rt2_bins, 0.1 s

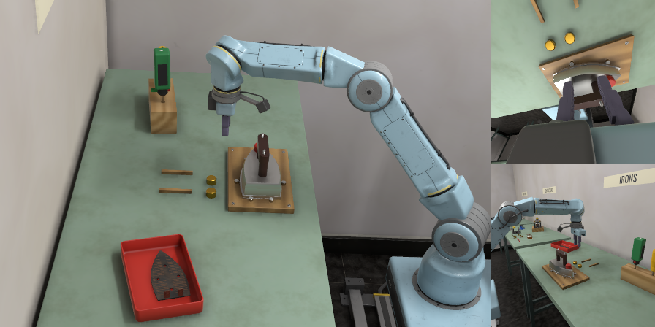R 617 -200 162, -2 0 -100, -10 -99 1, 33. Base. Camera 665 1418 1165, -5 -83 -56, -100 2 6

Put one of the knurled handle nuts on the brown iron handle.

0 130 128 114 128 129 169 138 128 128 128
